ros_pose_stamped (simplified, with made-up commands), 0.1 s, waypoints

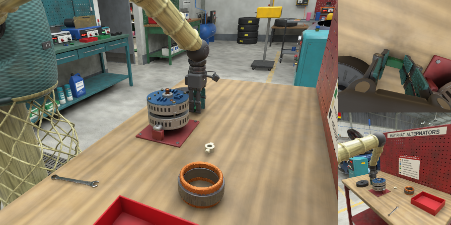R 822 -43 24, 0 -1 -100, -36 -93 1, 39. Camera 802 -954 424, -10 90 -42, 100 9 -4
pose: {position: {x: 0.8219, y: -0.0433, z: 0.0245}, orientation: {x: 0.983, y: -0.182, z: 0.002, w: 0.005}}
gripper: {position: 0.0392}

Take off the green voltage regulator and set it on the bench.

pose: {position: {x: 0.8220, y: -0.0437, z: 0.0182}, orientation: {x: 0.983, y: -0.182, z: -0.001, w: -0.001}}
gripper: {position: 0.0242}
